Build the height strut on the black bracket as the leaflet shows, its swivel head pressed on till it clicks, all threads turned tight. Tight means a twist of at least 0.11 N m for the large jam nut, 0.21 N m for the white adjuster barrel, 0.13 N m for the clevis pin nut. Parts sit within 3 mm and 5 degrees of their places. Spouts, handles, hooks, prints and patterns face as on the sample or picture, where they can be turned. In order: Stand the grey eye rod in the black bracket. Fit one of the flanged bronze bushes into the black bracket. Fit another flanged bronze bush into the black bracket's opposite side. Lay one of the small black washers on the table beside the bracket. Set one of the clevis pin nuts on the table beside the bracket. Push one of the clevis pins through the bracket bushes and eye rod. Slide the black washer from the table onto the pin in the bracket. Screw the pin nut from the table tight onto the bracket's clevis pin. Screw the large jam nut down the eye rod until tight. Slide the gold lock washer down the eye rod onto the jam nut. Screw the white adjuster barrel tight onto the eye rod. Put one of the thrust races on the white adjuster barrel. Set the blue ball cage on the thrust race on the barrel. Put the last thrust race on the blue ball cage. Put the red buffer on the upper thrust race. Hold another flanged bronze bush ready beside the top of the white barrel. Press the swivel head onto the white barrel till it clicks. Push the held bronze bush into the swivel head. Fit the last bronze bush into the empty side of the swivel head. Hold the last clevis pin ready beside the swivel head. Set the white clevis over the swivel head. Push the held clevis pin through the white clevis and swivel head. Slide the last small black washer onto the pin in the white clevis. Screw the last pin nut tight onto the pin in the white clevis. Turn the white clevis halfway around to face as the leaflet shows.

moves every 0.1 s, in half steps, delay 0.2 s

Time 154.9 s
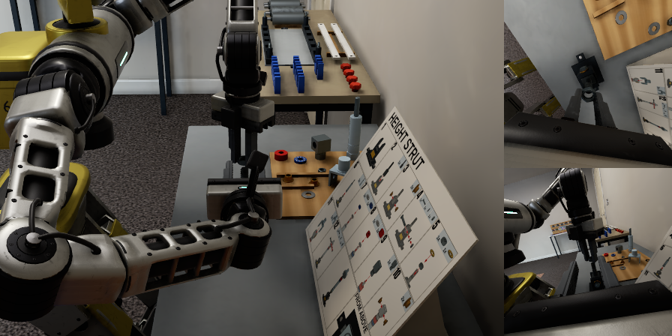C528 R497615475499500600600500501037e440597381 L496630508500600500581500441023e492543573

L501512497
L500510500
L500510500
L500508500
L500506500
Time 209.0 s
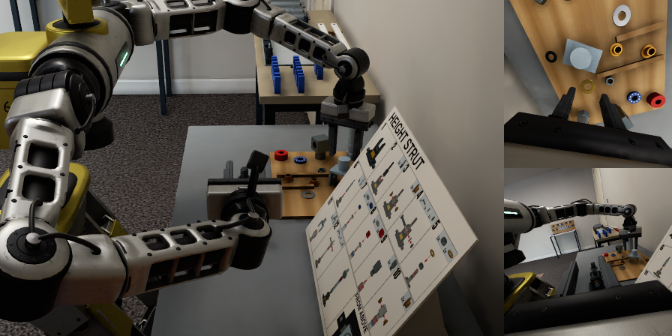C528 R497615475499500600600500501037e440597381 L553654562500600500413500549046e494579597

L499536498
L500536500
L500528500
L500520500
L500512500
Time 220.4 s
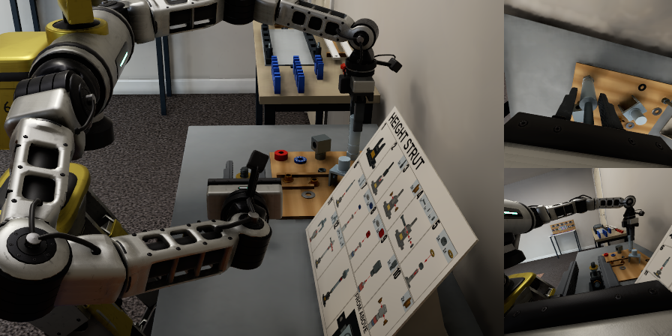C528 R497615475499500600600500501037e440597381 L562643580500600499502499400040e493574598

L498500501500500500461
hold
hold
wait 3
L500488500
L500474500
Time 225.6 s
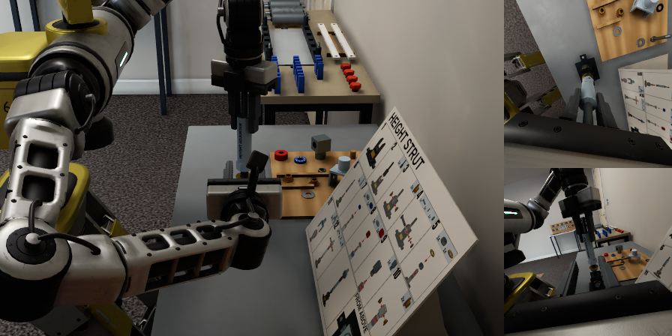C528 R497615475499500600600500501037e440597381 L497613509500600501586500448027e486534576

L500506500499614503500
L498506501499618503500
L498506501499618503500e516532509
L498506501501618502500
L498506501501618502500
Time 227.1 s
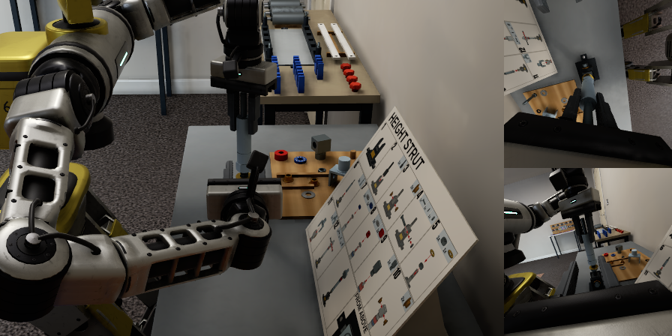C528 R497615475499500600600500501037e440597381 L497614509500600499411500546027e497558582

L501504504501616497500
L503504501501618497500
L503504501501618497500e504514494
L503504501501616497500
L503504501499614498500
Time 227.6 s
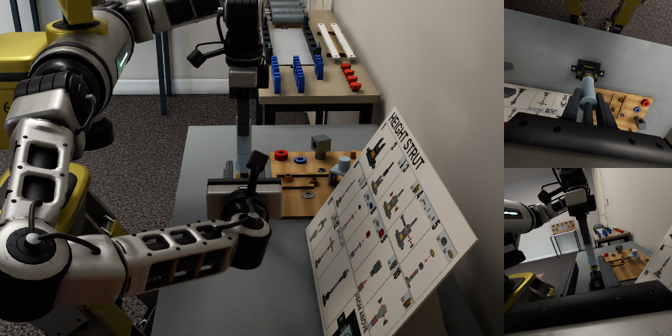C528 R497615475499500600600500501037e440597381 L497614509499600500513501599027e498564581

L503504501499596498500
L503504501499570498500
L502504499499538498500
L502504499500514500500
hold
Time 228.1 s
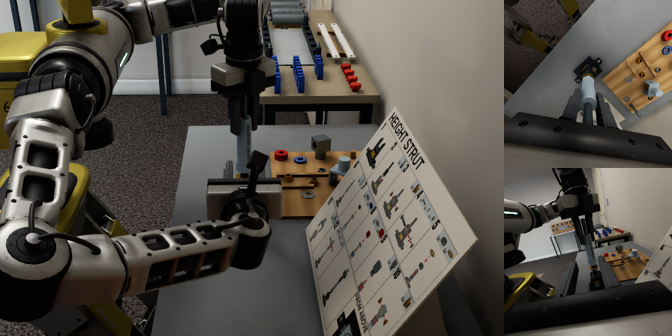C528 R497615475499500600600500501037e440597381 L497614509499600500582500558027e499568581

hold
L502502499499488498512
L502500499499472498500
L500498500500438500500e496482501
L500498500500402500500
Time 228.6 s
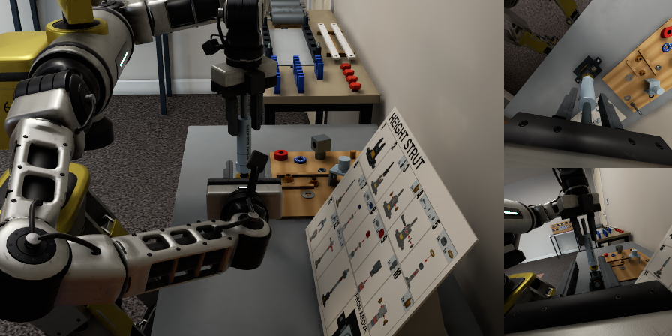C528 R497615475499500600600500501037e440597381 L497614509500600500582500558039e499568581

L500498500500386500500
L500500500500384500500
L500500500500384500500
L500500500500382500500
L500500500500382500500e494476500
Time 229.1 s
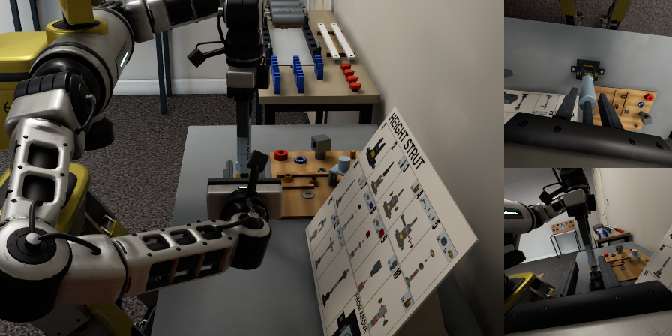C528 R497615475499500600600500501037e440597381 L497614509500600500500500600039e498563581

L500500500500384500500
L500500500500384500500
L500500500500384500500
L500500500500384500500e491472499
L500500500500384500500
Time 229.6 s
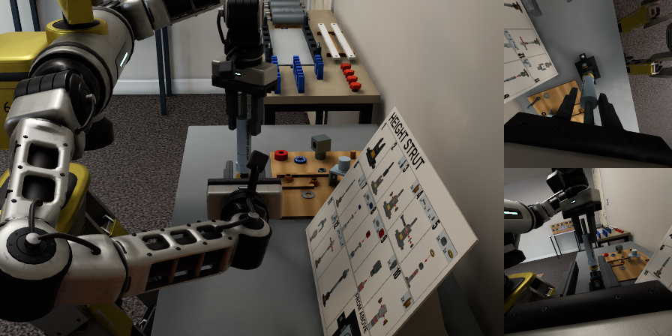C528 R497615475499500600600500501037e440597381 L497614509500600500410500544039e497558581

L498500501500384500500
L500500500502382499500
L500500500500382500500
L500500500500384500500e486468497
L500500500500384500500
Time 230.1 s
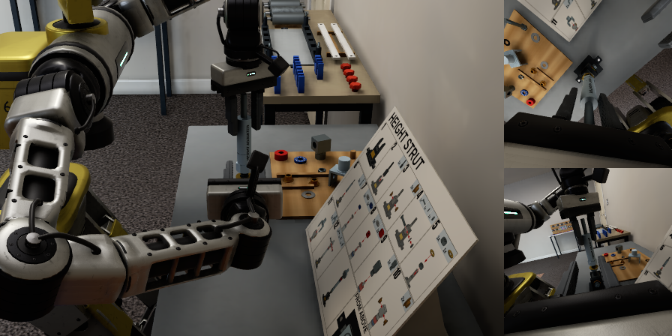C528 R497615475499500600600500501037e440597381 L497614509500600500421500439039e494551581

L501500497500384500500
L500500500500384500500
L500500500500384500500
L500500500502384499500
L500500500500386500500e480462486
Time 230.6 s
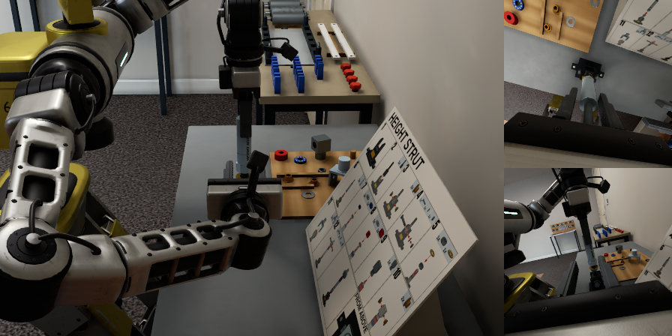C528 R497615475499500600600500501037e440597381 L497614509500600500509500400039e490543579

L500500500500404500500
L498500501500430500500
L500500500500462500500
hold
hold
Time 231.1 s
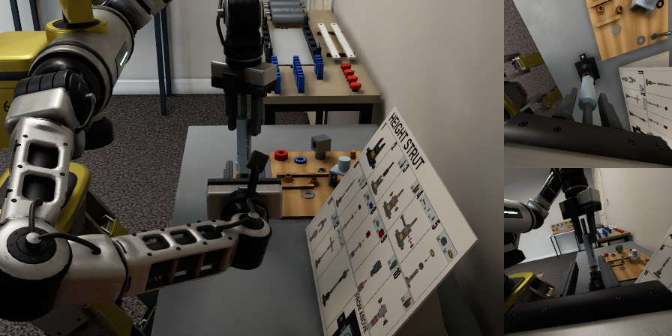C528 R497615475499500600600500501037e440597381 L497614509500600500586500449039e486534576

L500500500500510500485
L500500500500526500500
L500500500500564500500
L500500500500598500500
L500500500500614500496
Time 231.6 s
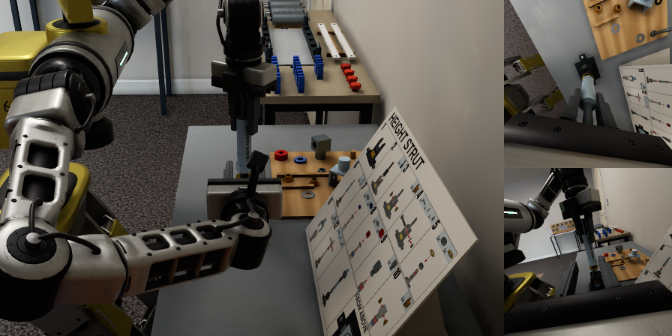C528 R497615475499500600600500501037e440597381 L497614509500600500584500445027e486535576

L500500500500616500500
L500500500501616502500
L501500502501616502500
L501500502500618500500e511526506
L501500502500618500500
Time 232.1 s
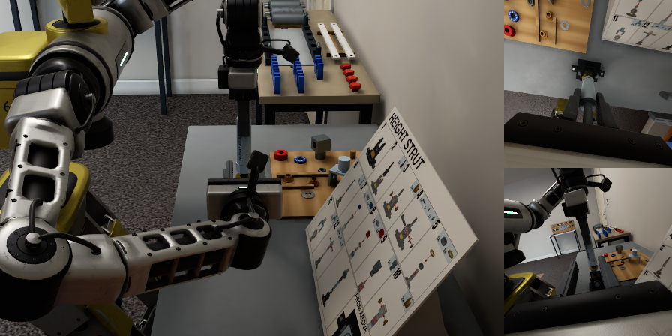C528 R497615475499500600600500501037e440597381 L497614509500600500485500401027e491544579

L500500500500616500500
L501500502500616500500
L501500502502616499500
L500500500502616499500e508520499
L500500500502618499500
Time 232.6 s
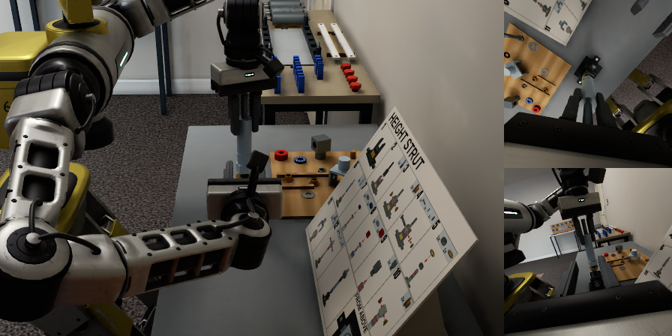C528 R497615475499500600600500501037e440597381 L497614509500600499405500470027e495553581

L500500500500618500500
L500500500500616500500
L500500500500616500500
L500500500500618500500e504518500
L500500500500618500500
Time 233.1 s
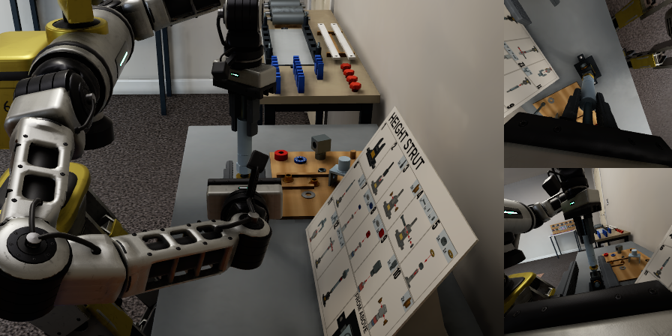C528 R497615475499500600600500501037e440597381 L497614509500600500423500564027e497559581

L501500502500616500500
L501500502500616500500
L500500500500616500500e503512497
L500500500502614499500
L500500500502596499500
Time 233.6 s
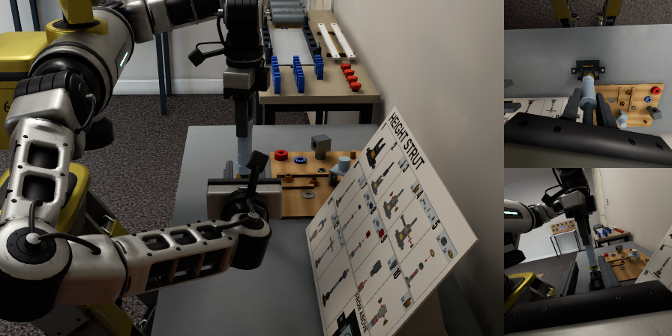C528 R497615475499500600600500501037e440597381 L497615509500600499534501594027e498565582

L501500502500570500500
L501500502502538499500
L500500500502512499500
hold
hold
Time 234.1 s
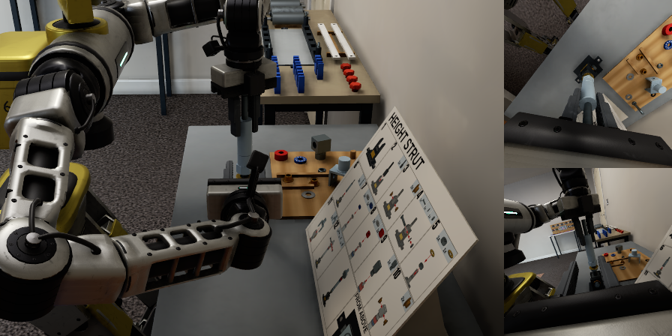C528 R497615475499500600600500501037e440597381 L497615509500600499585500553027e499568581

L501500502502490499512
L501500502502474499500
L500500500500438500500
L500500500500402500500e496482501
L500500500500386500500
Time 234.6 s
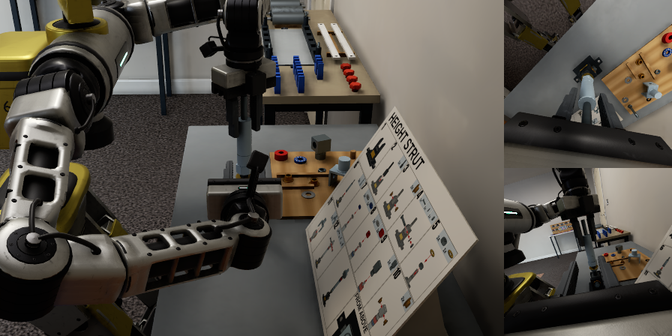C528 R497615475499500600600500501037e440597381 L497615509500600500575500566039e499568581

L500500500500384500500
L500500500500384500500
L500500500500382500500e495478498
L500500500500382500500
L499498498500384500500
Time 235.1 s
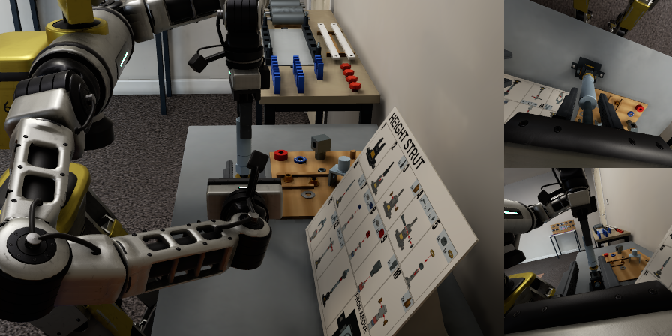C528 R497615475499500600600500501037e440597381 L497615509500600500478500598039e498563581

L500500500500384500500
L500500500500384500500e492474501
L500500500500384500500
L500500500500384500500
L500500500500384500500
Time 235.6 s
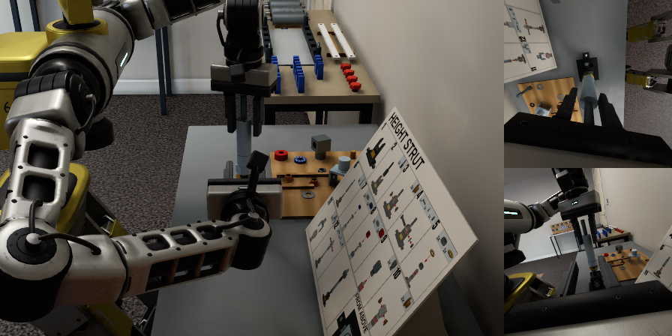C528 R497615475499500600600500501037e440597381 L497615509500600500406500534039e496557581

L500500500500382500500
L500500500500382500500e489468498
L500500500500384500500
L500498500500384500500
L500500500500384500500
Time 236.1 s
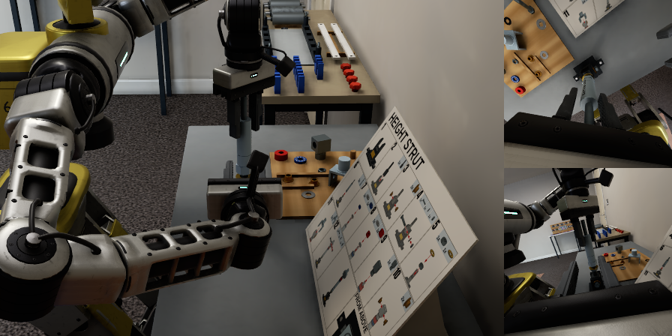C528 R497614475499500600600500501037e440597381 L497615509500600500437500423039e494550581

L500500500502384499500
L500500500502384499500
L500500500500382500500e480464488
L500500500500386500500
L500498500500406500500
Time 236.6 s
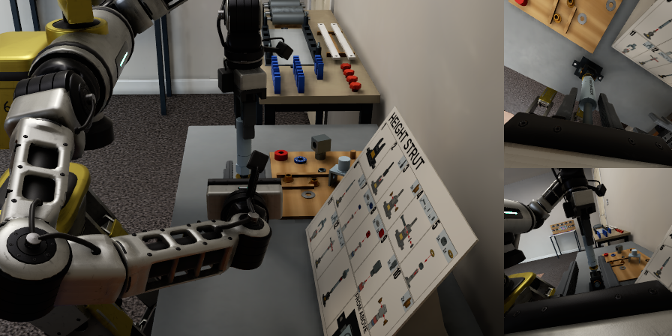C528 R497615475499500600600500501037e440597381 L497615509500600500541500409039e491542579

L500500500500430500500
L500500500500462500500
hold
hold
hold
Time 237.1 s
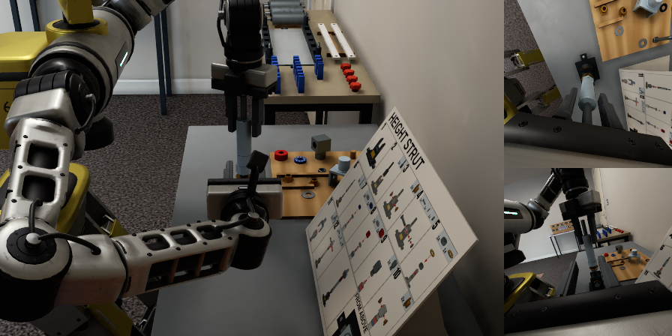C528 R497615475499500600600500501037e440597381 L497615509500600500588500453039e487536576

L500500500500510500484
L500500500500526500500
L500500500500562500500
L500500500500598500500
L500500500500614500500
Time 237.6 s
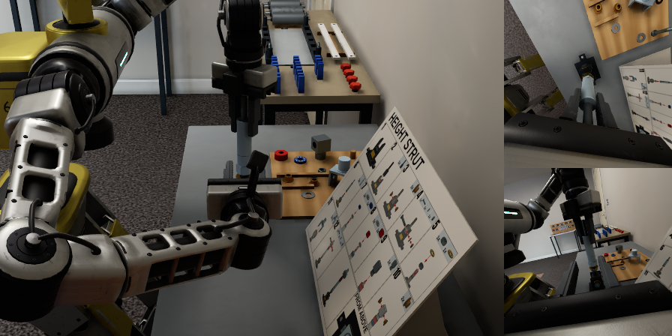C528 R497615475499500600600500501037e440597381 L497615509500600500580500440027e487536577

L500500500500616500500
L500500500500616500500
L500500500500618500500e513526506
L501500502500618500500
L501500502500616500500
